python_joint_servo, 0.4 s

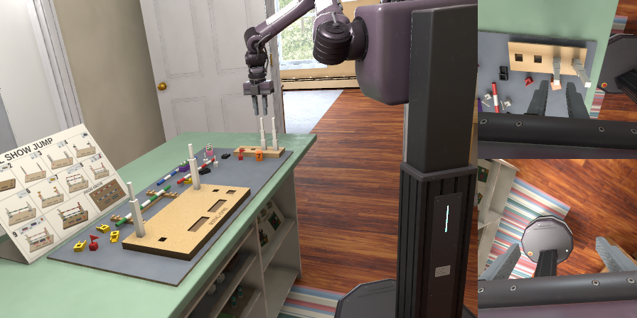R joints 122 36 -106 113 -84 25 165, 420 -136 1099, 0 0 -100, 0 -100 0, 110. L joints 124 -17 127 107 56 23 -30, 443 376 1006, 0 0 -100, -55 -84 0, 25. Torso joints 765. Base. Camera -1061 644 1379, 93 -10 -34, -15 -98 -11
right.servo_j([2.129, 0.631, -1.848, 1.978, -1.458, 0.433, 2.879])
right.gripper.move(0.110)
left.servo_j([2.156, -0.292, 2.219, 1.864, 0.986, 0.410, -0.517])
left.gripper.move(0.025)
torso.move(0.765)
base.move(0.000, 0.000, 0.000)

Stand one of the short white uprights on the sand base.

right.servo_j([2.128, 0.629, -1.849, 1.976, -1.458, 0.432, 2.879])
left.servo_j([2.119, -0.277, 2.242, 1.851, 0.959, 0.375, -0.518])
